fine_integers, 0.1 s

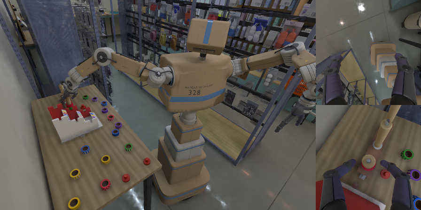R -296 -808 106, -44 -38 -82, -65 76 0, 60, tips 0 -39 146, 0 38 146. L 453 279 234, 0 0 -100, 0 -100 0, 126, tips 0 75 146, 0 -74 147. Base. Camera 758 -560 772, -74 30 -60, 34 94 5
-29596,-80768,10567,8874,-23911,2864,6024,0,-3897,14562,0,3786,14619,45312,27937,23397,-31393,5,23,12610,0,7455,14602,0,-7404,14656,0,0,0

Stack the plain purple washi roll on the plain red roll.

-29272,-79461,14531,8664,-23970,2780,6418,0,-4143,14557,0,3964,14615,45307,27961,23390,-31410,5,13,12610,0,7455,14602,0,-7404,14656,25,4,-4
